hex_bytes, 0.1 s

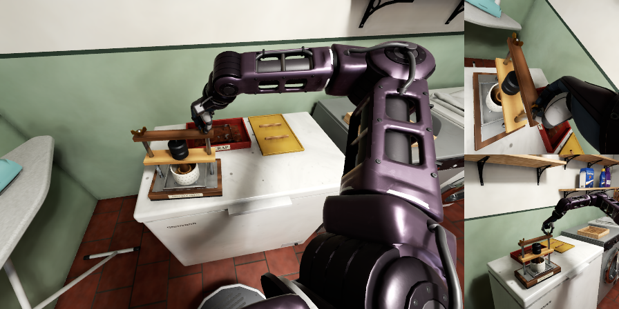R -82 310 399, 0 100 0, -70 0 72, 8, tips 15 30 102, 18 50 102, 5 51 101, -8 34 53, -18 34 47. Base. Head -30 46. Camera 571, 0 72 69, 100 0 0

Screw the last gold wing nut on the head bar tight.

801809803800800800A4F7E170285E80C87A82380987482E80180080F7FE7F9810800800800800800
